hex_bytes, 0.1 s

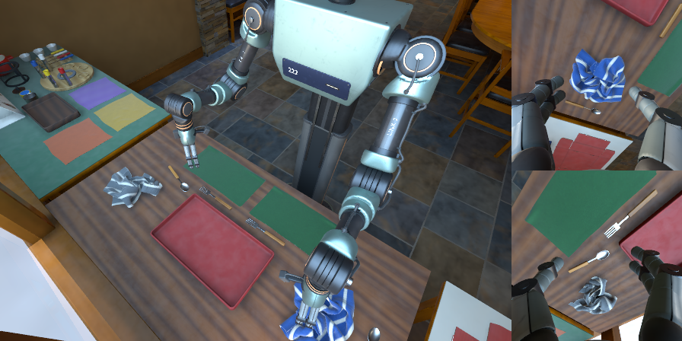R -250 752 678, 1 100 0, 21 0 -98, 98, tips 0 -58 145, 12 57 147, -12 57 147. L 134 714 150, 0 100 0, 30 0 95, 95, tips 0 57 146, 12 -55 147, -12 -55 147. Base. Camera 1724, 0 78 62, 100 0 0

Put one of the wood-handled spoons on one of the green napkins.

7CC7E97F080080288346E8008008008007EC7FD8007EC7FD7937E88018008008DA5E98008008008008227FF8008227FF800800800
